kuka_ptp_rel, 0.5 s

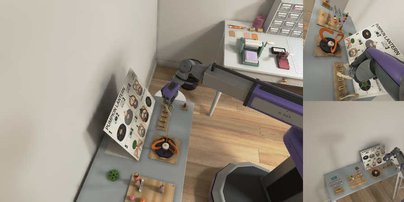R joints 40 87 191 36 -78 -79, 648 -358 161, 0 0 -100, 83 55 0, 0, tips 15 40 122, 24 54 121, 7 54 123, -8 29 66, -16 31 57. Torso joints 700. Base. Camera 803 346 1070, -5 -62 -78, -100 7 1

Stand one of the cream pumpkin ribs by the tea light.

PTP_REL {A1 -4.52, A2 -0.29, A3 -71.0, A4 -6.10, A5 13.81, A6 22.14}
